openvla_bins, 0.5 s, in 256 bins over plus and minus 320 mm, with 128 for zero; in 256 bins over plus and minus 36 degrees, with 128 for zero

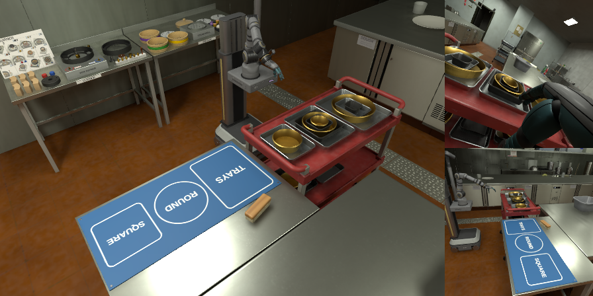R 346 -439 1940, 41 79 46, 29 36 -88, 81, tips 13 -10 103, 18 89 104, 3 90 105. Base. Camera 1990, -5 -75 -66

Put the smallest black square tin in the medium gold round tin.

128 128 128 128 128 128 255 128 128 128 128 128 128 128 128 128 178 164 128
